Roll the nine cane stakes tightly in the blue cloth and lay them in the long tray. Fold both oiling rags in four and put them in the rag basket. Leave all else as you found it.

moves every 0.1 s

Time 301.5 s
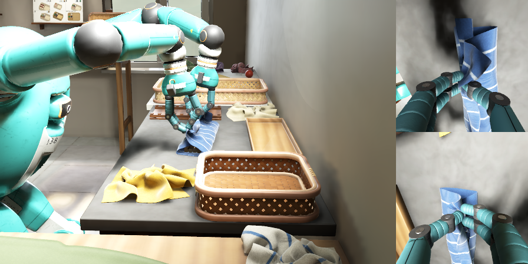C516 R490579543517599499403516517000t500494642i512506645m488507645e449518476 L497579588483599501593516468000t500506647i512495648m488493648e462509645

R493504501500500504500 L488497501501491489500
R493505501500500504500 L488498501500491490500
R494504501500500503500 L491499500500493493500
R496502501 L494499500500496496500
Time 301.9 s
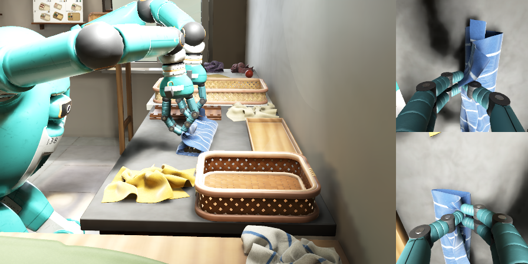C516 R487580543511599499402511517000t500494642i512506645m488507645e449519476 L493578588498600500598502480000t500506647i512495648m488493648e458503651

R498501501500500501500 L497500500500498498500
hold
hold
hold
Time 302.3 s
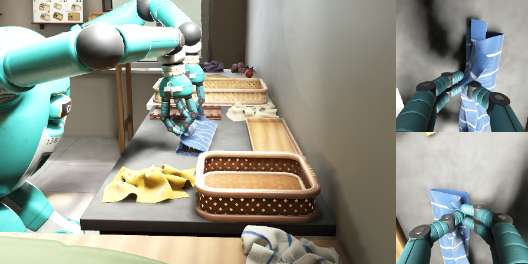C516 R486581544510599499402510517000t500494642i512506645m488507645e449519476 L492578588500600500598500482000t500506647i512495648m488493648e457502652

hold
R499502499500500499500 L499502500500500498500
R498505499500499499500 L497505500500499497500
R496508500500498498500 L495509501500498494500
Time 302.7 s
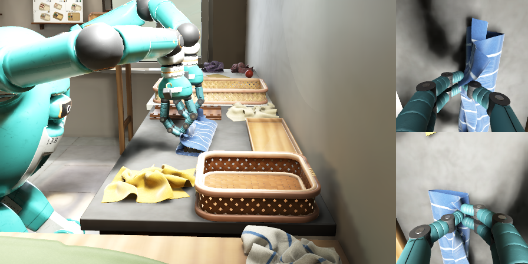C516 R486582543511599499402511517000t500494642i512506645m488507645e449519475 L492579588502600500598498483000t500506647i512495648m488493648e457502652

R494510500500498497500 L493513502500498492500
R493512500499498497500 L492514503499497492500
R492512500499497497500 L491513502499497493500
R492509500500497497500 L489510501499498494500e496494502
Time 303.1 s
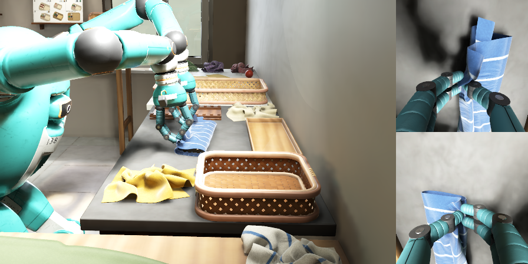C516 R483587544516599499402516513000t500494642i512506645m488507645e449521474 L488585589514599499598486487000t500506647i512495648m488493648e456501655

R491505499500498498500 L487507501500498496500
R491502499499498500500 L485503501500497499500
R491502499499498500500 L484502500
R491501499500498500500e498497499 L485501500499498500500
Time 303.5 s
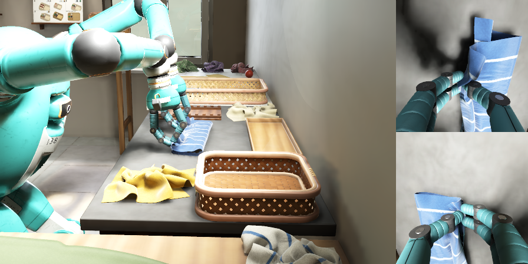C516 R479588543517598499402517510000t500494642i512506645m488507645e448521473 L482587590517599499598483490000t500506647i512495648m488493648e454498655

R491501499500498500500e498497499 L485501500499498500500
R491501500500497500500e498499497 L485501500500498500500
R492501500e498499497 L486501501500498500500
R495500499500499500500 L490501500
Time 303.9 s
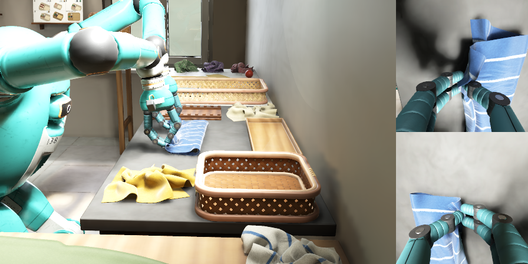C516 R475589543518598500402518506000t500494642i512506645m488507645e447520472 L476587590518598499598482493000t500506647i512495648m488493648e453497656

R496500499499499500500 L493501500500499501500
hold
hold
hold
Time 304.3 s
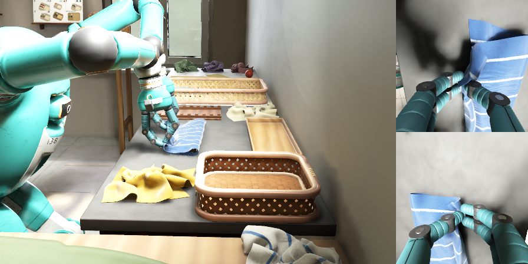C516 R474588543518598499402518505000t500494642i512506645m488507645e447520471 L474588590517599499598483494000t500506647i512495648m488493648e453497656

hold
R502500501500500499500 L503500500500500498500
R504500501500500497500 L506499499500500497500
R505500501500500496500 L510498499500500495500
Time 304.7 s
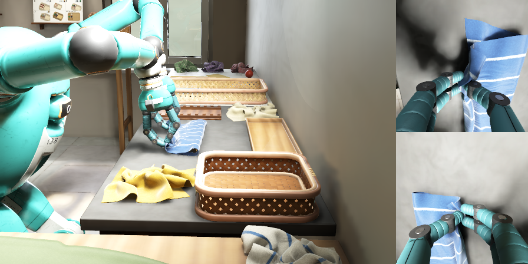C516 R475588543520598499402520505000t500494642i512506645m488507645e447520472 L476587590520598499598480494000t500506647i512495648m488493648e453497655

R506500502500500495500 L513498498499500494500
R506502502500500494500 L512500498499500495500
R505503501500500495500 L510502499500500496500
R503505500 L505505500
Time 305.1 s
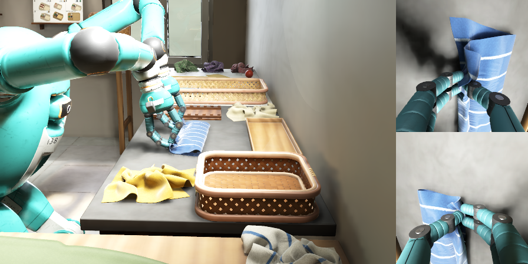C516 R478589544527596499404527505000t500494642i512506645m488507645e447521472 L481588589527596498596473494000t500506647i512495648m488493648e454497655

R501507500 L502507500500500499500
R501507500 L500507500e502500496
R500505500 L499506500
R498503500 L498503500
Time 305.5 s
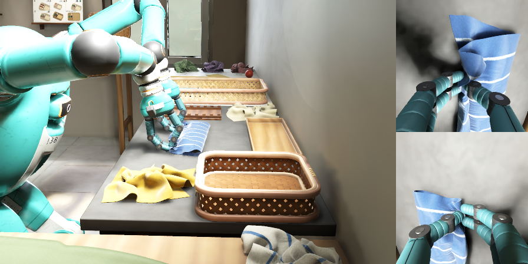C516 R478592544527596499404527505000t500494642i512506645m488507645e448522472 L481590589527596498596473494000t500506647i512495648m488493648e454497654

R496502500 L495502500
R493501500 L492500500
R490500499 L489500500
R489500499 L487500499
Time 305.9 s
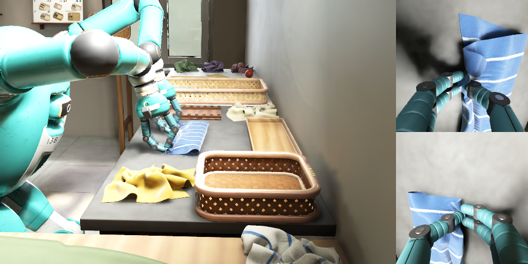C516 R475592544527596499404527505000t500494642i512506645m488507645e447522472 L478591589528596498596472494000t500506647i512495648m488493648e454497654

R490500499 L487500499
R490500499 L487500499
R490500500 L487500500
R492500500 L489500500
